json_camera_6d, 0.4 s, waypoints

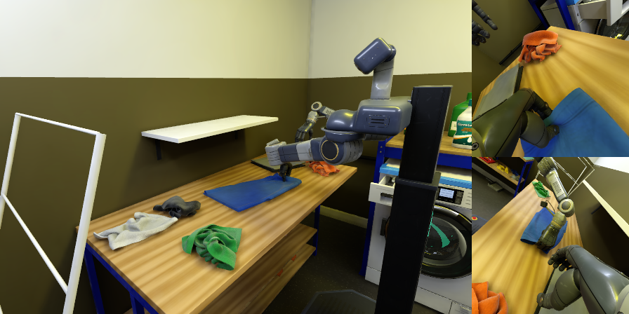R 436 -83 1556, 2 96 28, -82 18 -54, 60, tips 15 9 125, 21 84 125, 4 85 125, -13 84 122, -28 87 109. L 295 130 1466, -2 97 22, -71 15 -69, 2, tips 15 -29 123, 21 -46 124, 5 -47 125, -13 -47 122, -28 -49 109. Base. Camera 1354, -3 -96 -28
{"right": {"position": [0.436, -0.083, 1.556], "rotation": [0.572, 0.215, -0.792, -0.820, 0.179, -0.544], "gripper": 0.060, "thumb": [0.015, 0.009, 0.125], "index": [0.021, 0.084, 0.125], "middle": [0.004, 0.085, 0.125], "ring": [-0.013, 0.084, 0.122], "little": [-0.028, 0.087, 0.109]}, "left": {"position": [0.295, 0.130, 1.466], "rotation": [0.708, 0.170, -0.686, -0.706, 0.146, -0.693], "gripper": 0.002, "thumb": [0.015, -0.029, 0.123], "index": [0.021, -0.046, 0.124], "middle": [0.005, -0.047, 0.125], "ring": [-0.013, -0.047, 0.122], "little": [-0.028, -0.049, 0.109]}, "base": [0.000, 0.000, 0.000]}

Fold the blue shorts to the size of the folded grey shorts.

{"right": {"position": [0.436, -0.083, 1.556], "rotation": [0.572, 0.214, -0.792, -0.820, 0.179, -0.544], "gripper": 0.061, "thumb": [0.015, 0.009, 0.125], "index": [0.021, 0.084, 0.125], "middle": [0.004, 0.085, 0.125], "ring": [-0.013, 0.085, 0.122], "little": [-0.028, 0.087, 0.109]}, "left": {"position": [0.292, 0.127, 1.461], "rotation": [0.707, 0.166, -0.687, -0.707, 0.149, -0.692], "gripper": 0.000, "thumb": [0.021, -0.074, 0.101], "index": [0.018, -0.024, 0.111], "middle": [0.005, -0.034, 0.118], "ring": [-0.013, -0.048, 0.122], "little": [-0.028, -0.049, 0.109]}, "base": [-0.001, 0.000, 0.000]}
